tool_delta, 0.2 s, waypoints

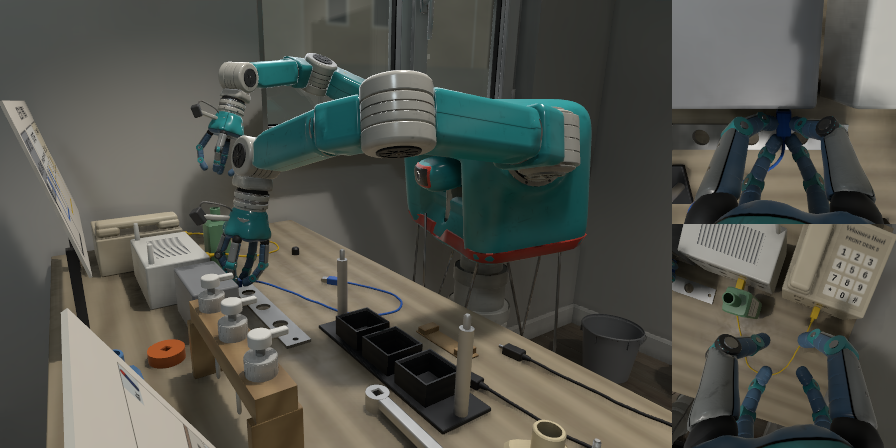R -271 152 1046, -22 94 -26, -12 24 96, 45, tips 0 -29 123, 29 0 124, 0 29 123, -29 0 123. L -172 305 753, -18 98 -11, -96 -15 25, 15, tips 0 17 123, 18 0 123, 0 -11 122, -10 0 122. Base. Camera 351, 0 27 96, 100 1 0

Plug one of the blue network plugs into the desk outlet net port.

R500500500t500500500i500500500m500500500r499500500 L503504500497502500485t500491496i489500496m500509496r509500496 B500500500
